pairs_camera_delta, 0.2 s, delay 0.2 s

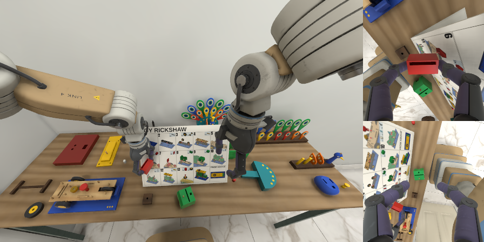R 119 109 336, -1 76 65, 20 64 -74, 50, tips 0 -33 146, 0 33 147. L -149 186 516, 0 75 66, 39 -61 69, 47, tips 0 31 146, 0 -32 146. Base. Head -7 41. Camera 1400, 0 -75 -66

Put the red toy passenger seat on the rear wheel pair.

R: position x=+1 y=+1 z=-2 rotation rx=+0.2 ry=+0.0 rz=+0.0 grip=-1 thumb thumb_x=+0 thumb_y=+0 thumb_z=+0 index index_x=+0 index_y=+0 index_z=+0 | L: position x=+1 y=+1 z=-2 rotation rx=+0.1 ry=+0.0 rz=+0.0 grip=-15 thumb thumb_x=+0 thumb_y=-35 thumb_z=-15 index index_x=+0 index_y=+51 index_z=-27 | base forward=+43 left=+106 turn_left=+13.4
